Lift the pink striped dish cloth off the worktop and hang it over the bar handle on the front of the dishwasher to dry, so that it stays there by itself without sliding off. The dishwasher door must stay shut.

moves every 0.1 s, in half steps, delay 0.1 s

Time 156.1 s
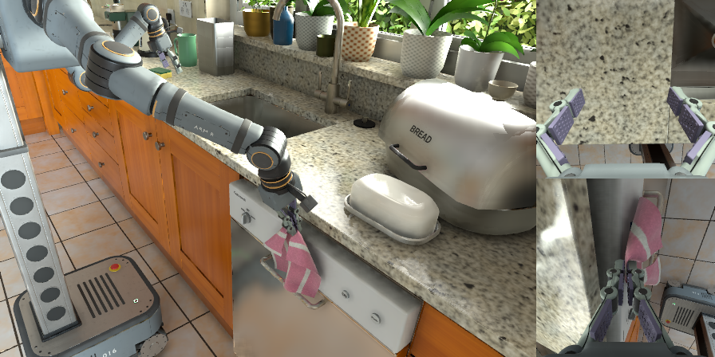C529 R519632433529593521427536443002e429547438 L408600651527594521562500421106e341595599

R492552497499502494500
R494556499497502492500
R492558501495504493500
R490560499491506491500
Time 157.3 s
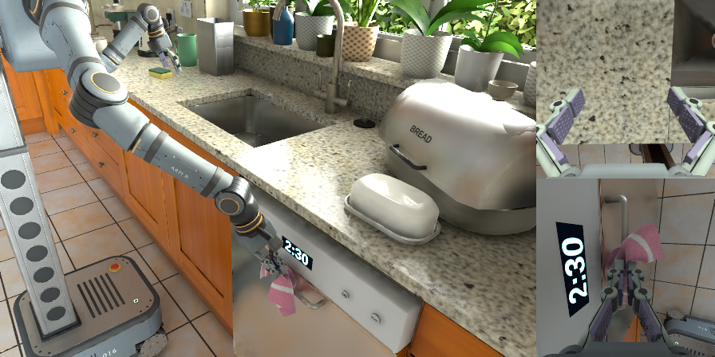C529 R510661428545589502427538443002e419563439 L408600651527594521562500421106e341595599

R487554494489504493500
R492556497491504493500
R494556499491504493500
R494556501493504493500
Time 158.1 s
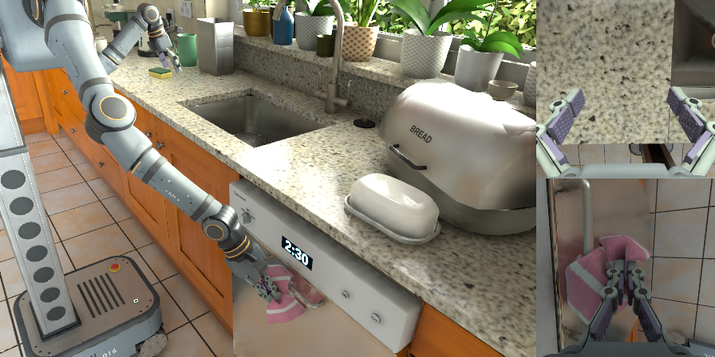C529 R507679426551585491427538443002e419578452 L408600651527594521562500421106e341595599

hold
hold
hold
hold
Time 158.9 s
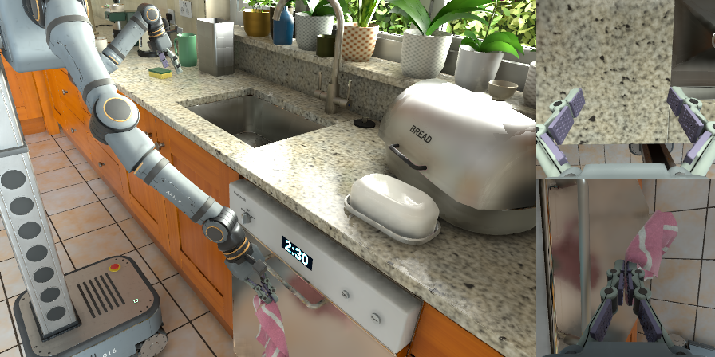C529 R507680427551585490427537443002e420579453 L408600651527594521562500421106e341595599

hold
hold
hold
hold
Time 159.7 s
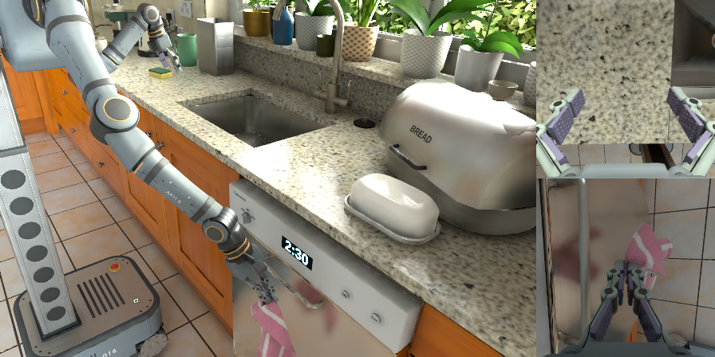C529 R507680427551585490427537443002e420579453 L408600651527594521562500421106e341595599

hold
hold
hold
hold
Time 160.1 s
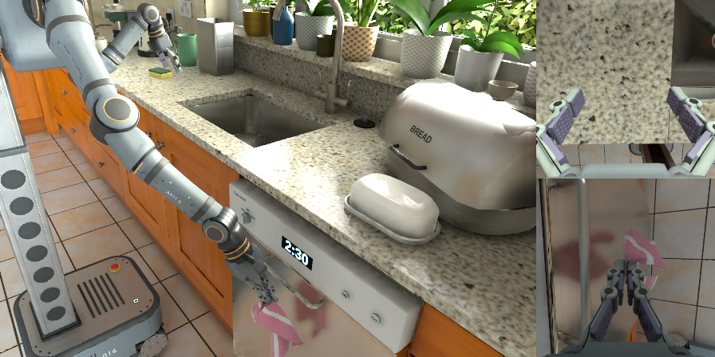C529 R507680427551585490427537443002e420579453 L408600651527594521562500421106e341595599

hold
hold
hold
hold
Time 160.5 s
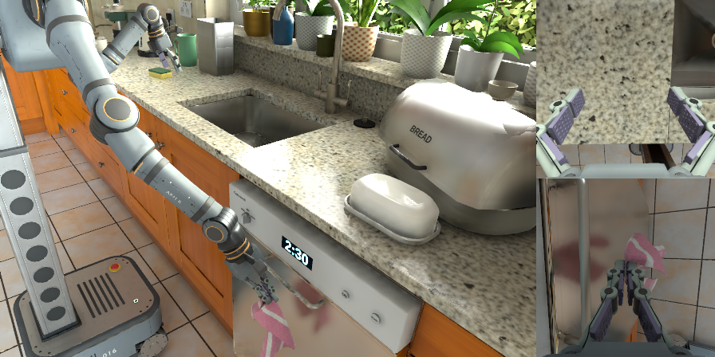C529 R507680427551585490427537443002e420579453 L408600651527594521562500421106e341595599

hold
hold
hold
hold
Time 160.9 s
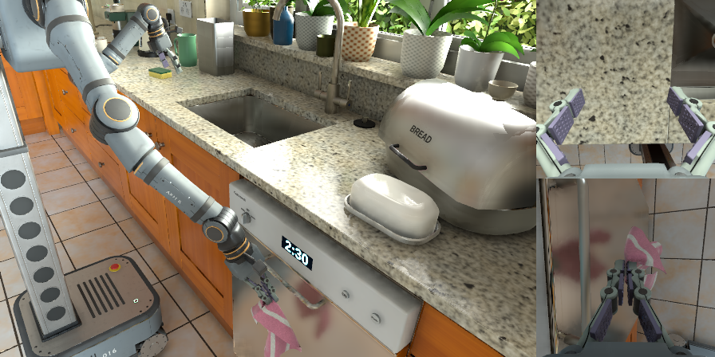C529 R507680427551585490427537443002e420579453 L408600651527594521562500421106e341595599

hold
hold
hold
hold
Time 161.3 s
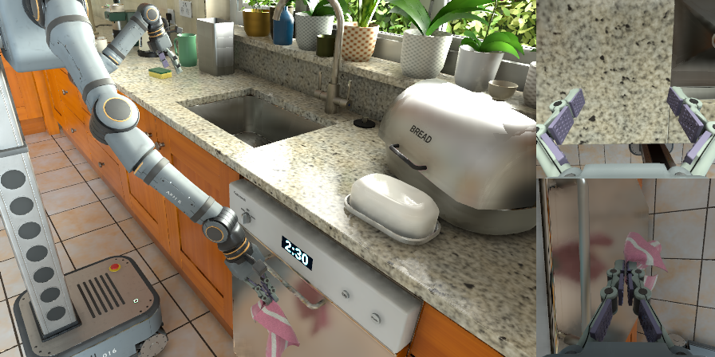C529 R507680427551585490427537443002e420579453 L408600651527594521562500421106e341595599

hold
hold
hold
hold
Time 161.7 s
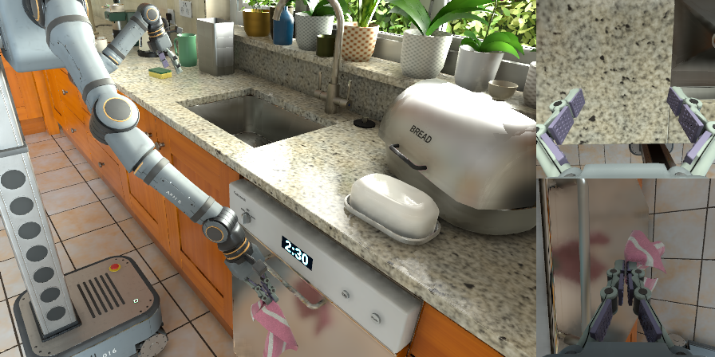C529 R507680427551585490427537443002e420579453 L408600651527594521562500421106e341595599

hold
hold
hold
hold
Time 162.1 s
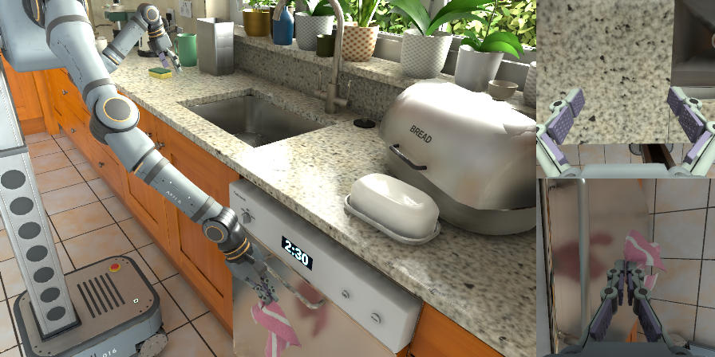C529 R507680427551585490427537443002e420579453 L408600651527594521562500421106e341595599

hold
hold
hold
hold
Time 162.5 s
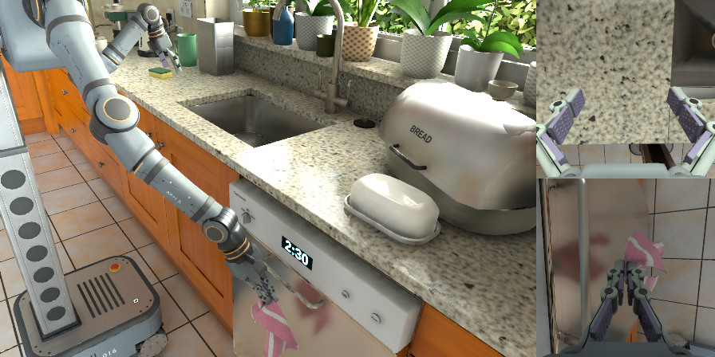C529 R507680427551585490427537443002e420579453 L408600651527594521562500421106e341595599

hold
hold
hold
hold
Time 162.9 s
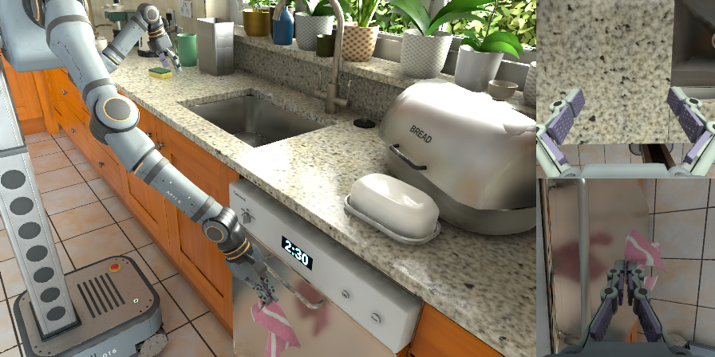C529 R507680427551585490427537443002e420579453 L408600651527594521562500421106e341595599

hold
hold
hold
hold
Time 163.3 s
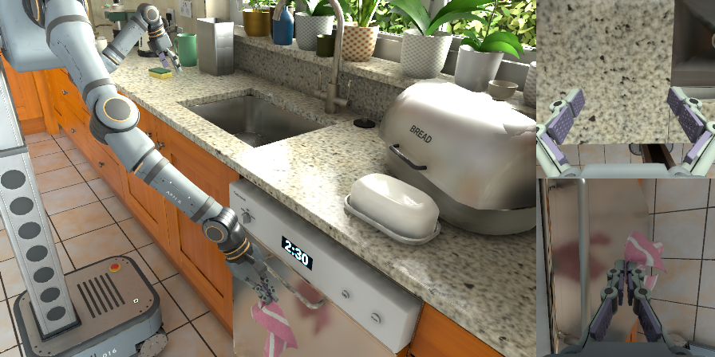C529 R507680427551585490427537443002e420579453 L408600651527594521562500421106e341595599

hold
hold
hold
hold
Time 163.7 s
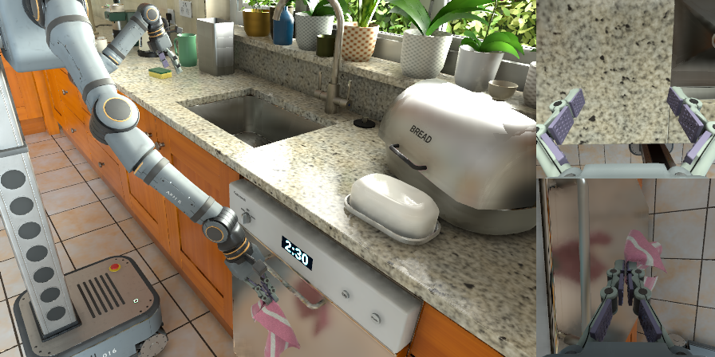C529 R507680427551585490427537443002e420579453 L408600651527594521562500421106e341595599

hold
hold
hold
hold
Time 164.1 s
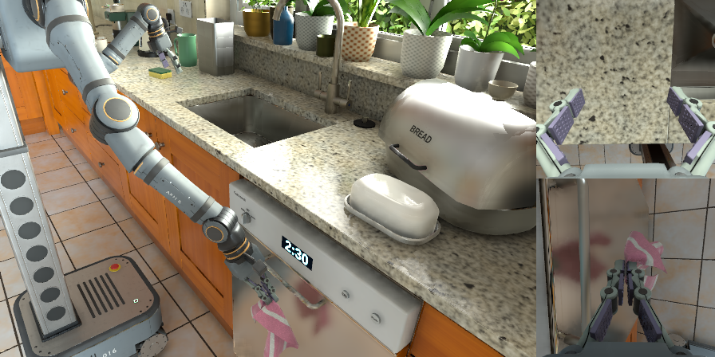C529 R507680427551585490427537443002e420579453 L408600651527594521562500421106e341595599

hold
hold
hold
hold
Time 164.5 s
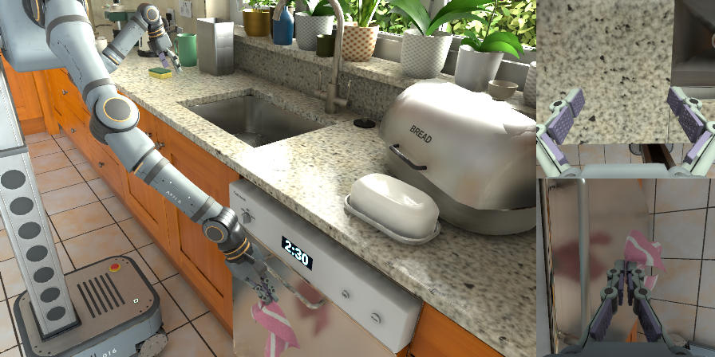C529 R507680427551585490427537443002e420579453 L408600651527594521562500421106e341595599

hold
hold
hold
hold
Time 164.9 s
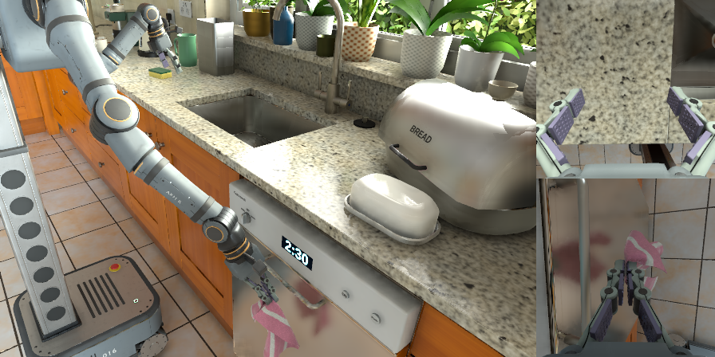C529 R507680427551585490427537443002e420579453 L408600651527594521562500421106e341595599

hold
hold
hold
hold
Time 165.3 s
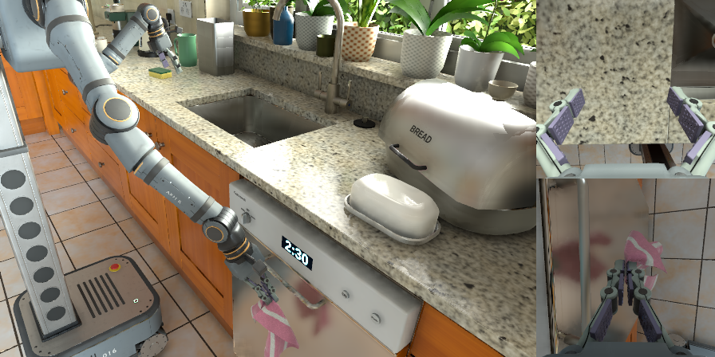C529 R507680427551585490427537443002e420579453 L408600651527594521562500421106e341595599

hold
hold
R500466498504498501500
R500436498509496505500
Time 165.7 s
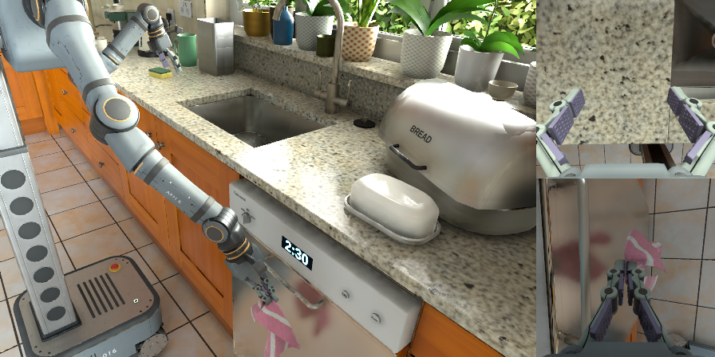C529 R507680427551585490427537443002e420579453 L408600651527594521562500421106e341595599

R502410500511494507500
R501406506513494508500
R510410515515492510500
R521418521520490513500
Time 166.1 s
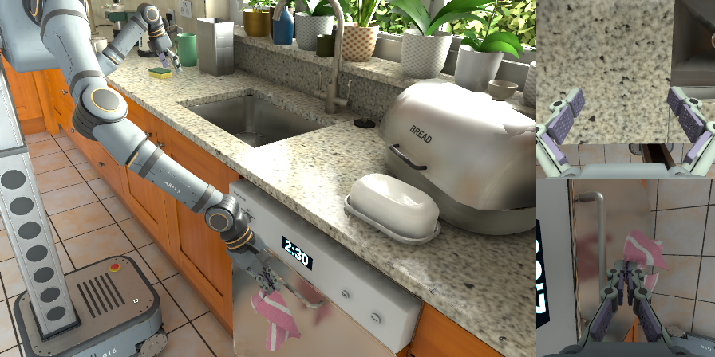C529 R508667426548587496427538443002e417567440 L408600650527594521562500421106e341595599

R534426528522490515500
R540430529524488515500
R536428525524488513500
R527422519522490511500
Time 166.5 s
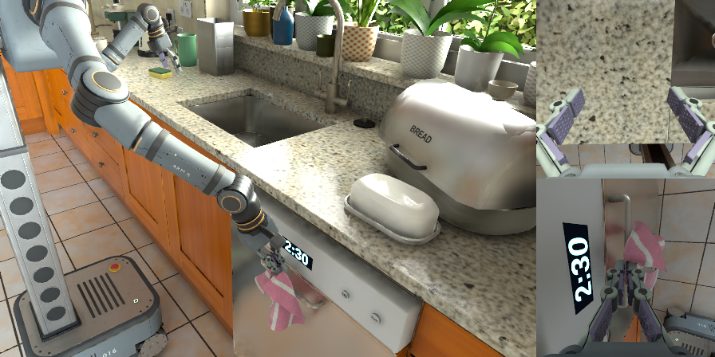C529 R514656430541591509427538443002e423561440 L408600651527594521562500421106e341595599

R514418512517492510500
R509414507512494511500
R505414503507494509500
R505414503505496509500
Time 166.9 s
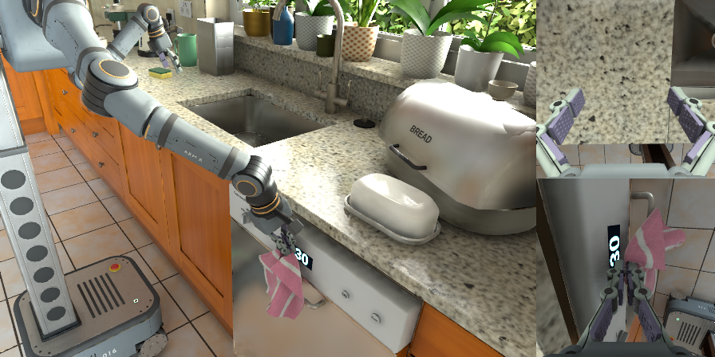C529 R517643432535592519427539444002e426553439 L408600651527594521562500421106e341595599

R509424509504496512500
R514434514504496514500
R514438516504496516500
R512438511504496516500
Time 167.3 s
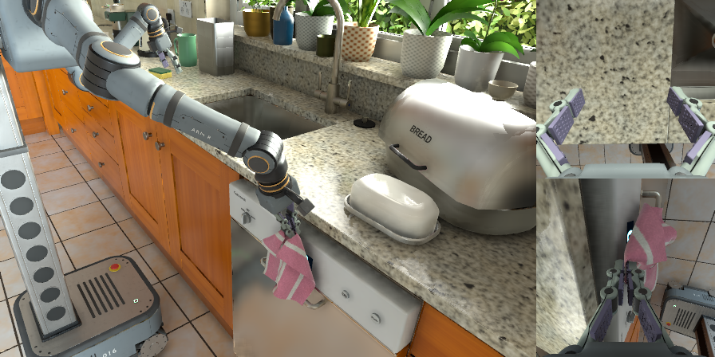C529 R519631433528594522426535443002e430549440 L408600651527594521562500421106e341595599

R505434505502496516500
R500430502502496516500
R496426501502496516500
R496428501504496516500
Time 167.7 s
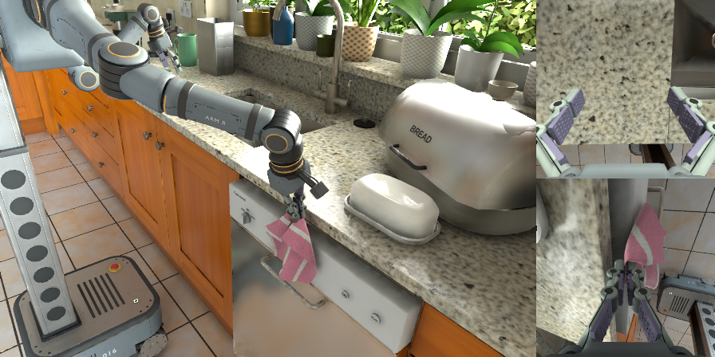C529 R521622434520595524425530442002e433549443 L408600651527594521562500421106e341595599

R494448501
hold
hold
hold
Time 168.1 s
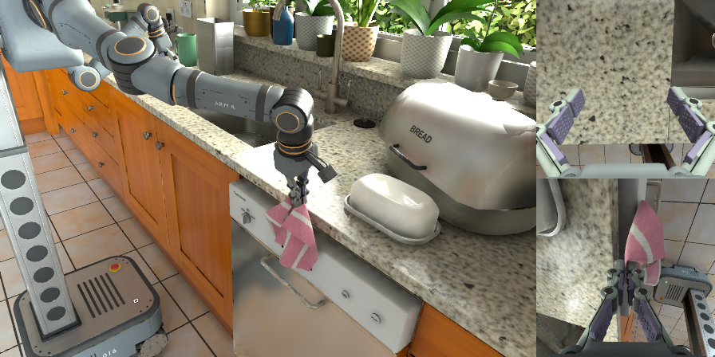C529 R521613434513596526424526441002e438547446 L408600651527594521562500421106e341595599

R494496501500500500500
hold
hold
hold
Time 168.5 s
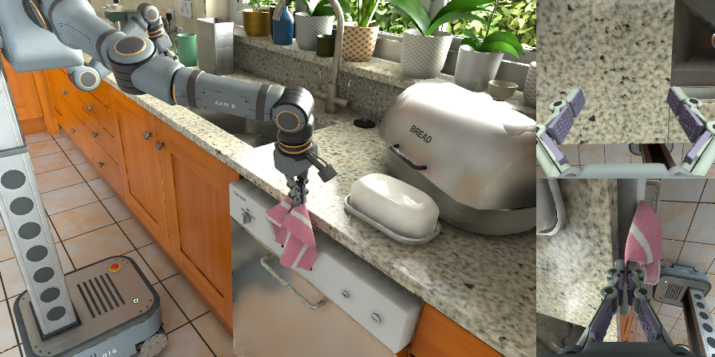C529 R521613434512596526424526441002e438547446 L408600651527594521562500421106e341595599

R496496501
hold
hold
hold
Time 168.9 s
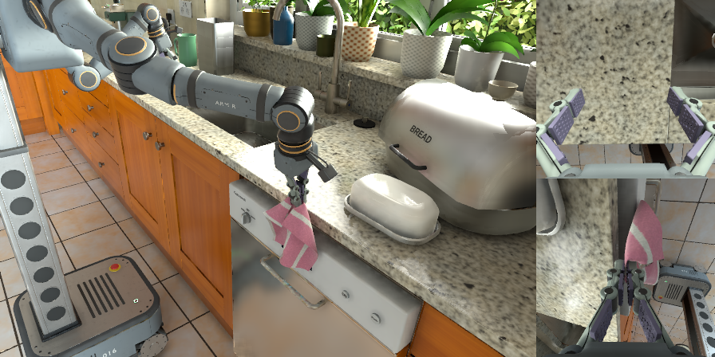C529 R521613434512596526424526441002e438547447 L408600651527594521562500421106e341595599

R491464509497500505500
R488434518493500509500
R487406524490500514500
R484398528492498515500
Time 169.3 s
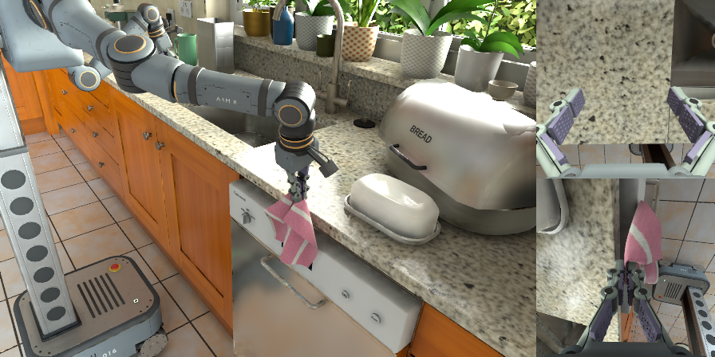C529 R521608435510597523423522440002e437544444 L409600651527594521562500421106e341595599

R483396526498498516500
R483398526502498516500
R486398528502500514500
R488402534497500510500
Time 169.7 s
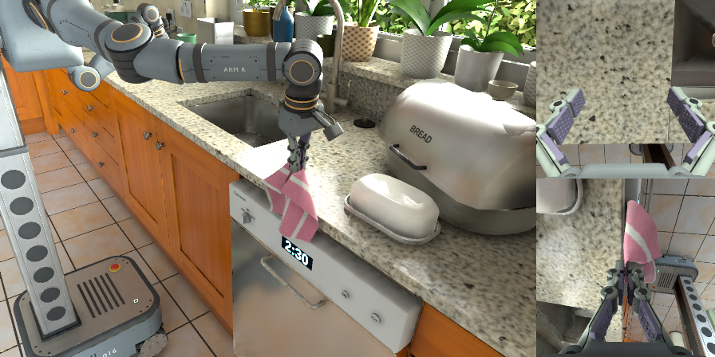C529 R520593439502598521422515439002e439541446 L408600651527594521562500421106e341595599

R494408545491500505500
R498420561488500498500
R508440578487502492500
R516460589486502490500
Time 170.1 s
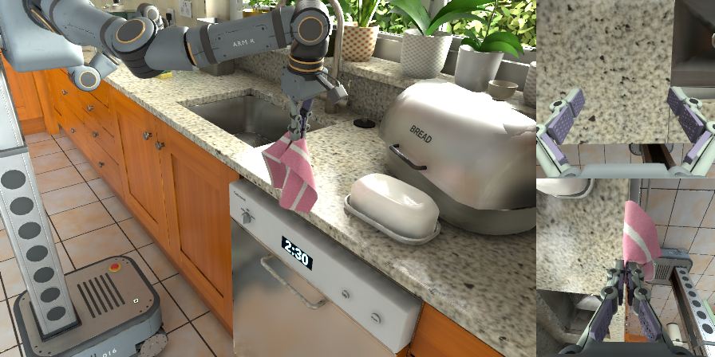C529 R520578445499598518422510439002e441539448 L408600651527594521562500421106e341595599

R525478596488502487500
R529488597490502487500
R534494598496502486500
R533496596500502488500
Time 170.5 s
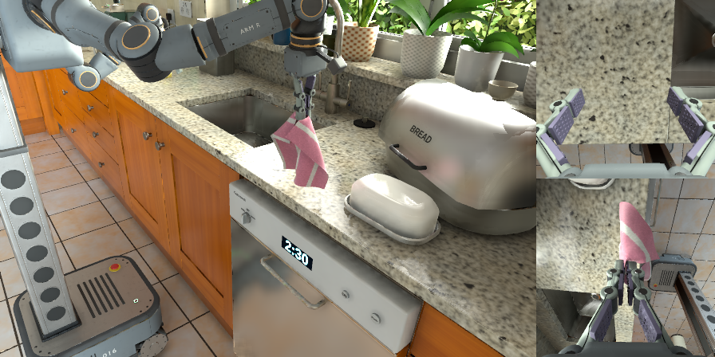C529 R523573460505599510421510439002e443543452 L408600651527594521562500421106e341595599

R531496597498502488500
R531496597494502489500
R531494597493500491500
R533494596
